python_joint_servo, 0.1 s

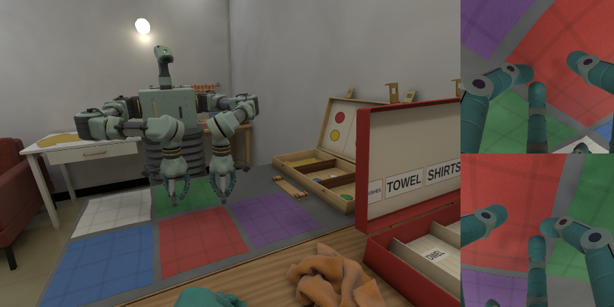R joints 89 15 -91 78 -126 107 47, 562 -52 99, 2 -1 -100, -95 31 -2, 26, tips 0 -39 147, 10 6 147, -11 6 147. L joints 93 17 -98 66 -116 100 1, 612 101 100, 1 -1 -100, 95 -31 2, 26, tips 0 39 147, 10 -6 147, -10 -6 147. Torso joints 290. Base. Camera 1228 -94 484, -88 32 -34, 36 93 -3
right.servo_j([1.553, 0.265, -1.594, 1.366, -2.202, 1.870, 0.822])
right.gripper.move(0.026)
right.move_thumb(0.000, -0.039, 0.147)
right.move_index(0.010, 0.006, 0.147)
right.move_middle(-0.011, 0.006, 0.147)
left.servo_j([1.615, 0.289, -1.717, 1.151, -2.018, 1.737, 0.010])
left.gripper.move(0.026)
left.move_thumb(0.000, 0.039, 0.147)
left.move_index(0.010, -0.006, 0.147)
left.move_middle(-0.010, -0.006, 0.147)
torso.move(0.290)
base.move(0.000, 0.000, 0.000)

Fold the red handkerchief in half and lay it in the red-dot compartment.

right.servo_j([1.541, 0.230, -1.625, 1.146, -2.150, 1.810, 0.535])
right.move_index(0.010, 0.005, 0.147)
right.move_middle(-0.010, 0.006, 0.147)
left.servo_j([1.581, 0.205, -1.720, 0.992, -2.022, 1.737, 0.059])
left.gripper.move(0.025)
left.move_index(0.010, -0.006, 0.146)
